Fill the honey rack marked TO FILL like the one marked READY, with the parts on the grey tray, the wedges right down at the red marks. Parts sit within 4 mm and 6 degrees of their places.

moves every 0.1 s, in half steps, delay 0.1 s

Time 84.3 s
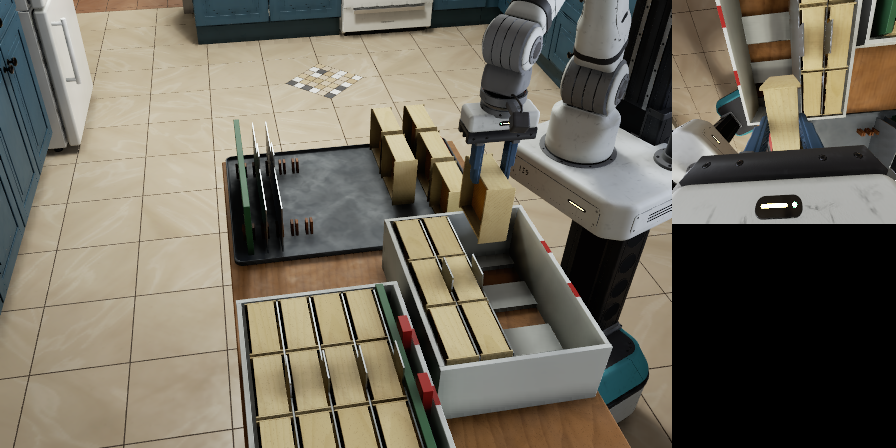C538 R560661489500600500402500483039e611568559

R500500500
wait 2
R501514498499500502500
R500532496
R500554496499502502500
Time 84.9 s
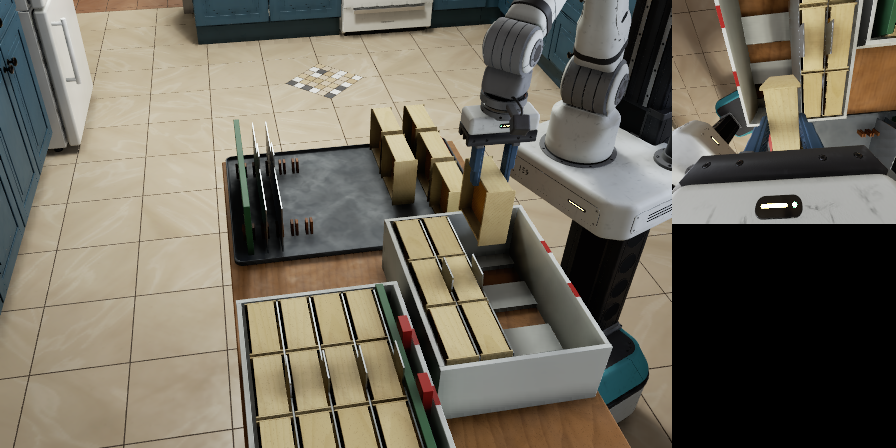C538 R560663488499600500402499483039e611568559

R498574499
R499588502
R499590502
R501580503
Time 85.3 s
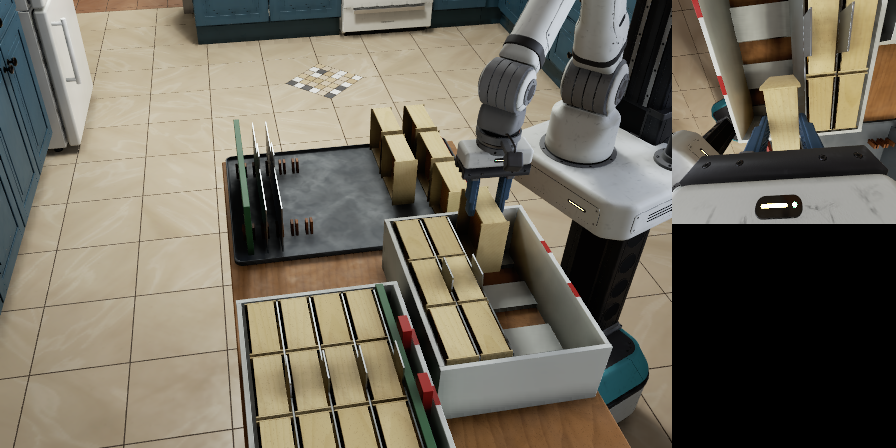C538 R560680488499600500401499483039e607571554

R501564503
R501542503
R500520500500500500510
R500508500500500500506
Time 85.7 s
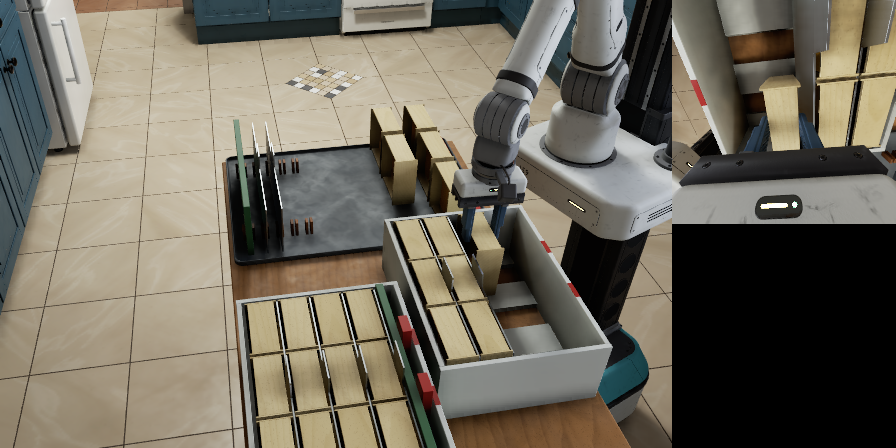C538 R560692489498600500401498483039e603574548

hold
hold
hold
hold
R500500500
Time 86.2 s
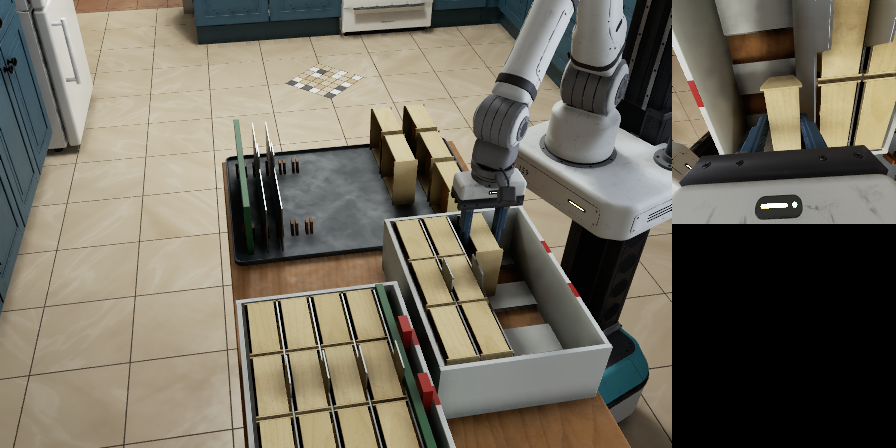C538 R560692489498600500401498483045e603574548

hold
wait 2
R500482500
R500466504500500500511
R495458516
